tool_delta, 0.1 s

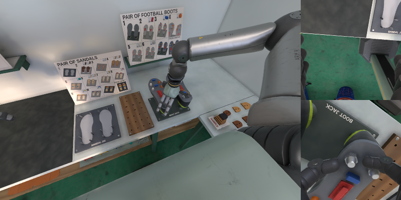R 113 526 384, 0 100 0, -55 0 -84, 29, tips 0 -24 129, 23 100 132, 0 23 131, -23 99 132. L -539 329 146, 0 100 0, 93 0 36, 126, tips 0 76 145, 23 -74 147, 0 -74 147, -23 -74 147. Base. Head -21 53. Camera 661, 0 80 60, 100 0 0

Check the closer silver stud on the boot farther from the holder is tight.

R499500485t500500501i500504496m500500500r500502498 L500500500500500500500 B500500500
